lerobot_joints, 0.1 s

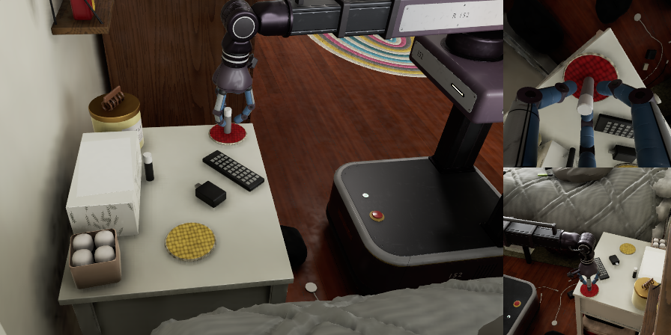R joints -6 95 95 -3 -86 -104, 695 55 51, 8 -4 -100, -34 94 -7, 30, tips 0 -24 146, 20 12 146, -20 11 146. Torso joints 428. Camera 827 978 648, -16 -76 -63, -98 17 5
{"j1.pos": -5.9, "j2.pos": 94.7, "j3.pos": 94.6, "j4.pos": -2.9, "j5.pos": -85.8, "j6.pos": -104.0, "grip.pos": 21, "thumb_x.pos": 0.0, "thumb_y.pos": -24.1, "thumb_z.pos": 145.9, "index_x.pos": 19.6, "index_y.pos": 11.6, "index_z.pos": 145.7, "middle_x.pos": -19.8, "middle_y.pos": 11.3, "middle_z.pos": 145.8, "t1.pos": 428.4}

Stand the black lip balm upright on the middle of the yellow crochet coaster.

{"j1.pos": -5.9, "j2.pos": 94.7, "j3.pos": 94.7, "j4.pos": -2.9, "j5.pos": -85.8, "j6.pos": -104.0, "grip.pos": 25, "thumb_x.pos": 0.0, "thumb_y.pos": -26.2, "thumb_z.pos": 147.0, "index_x.pos": 21.8, "index_y.pos": 13.0, "index_z.pos": 146.5, "middle_x.pos": -22.0, "middle_y.pos": 12.7, "middle_z.pos": 146.7, "t1.pos": 428.0}
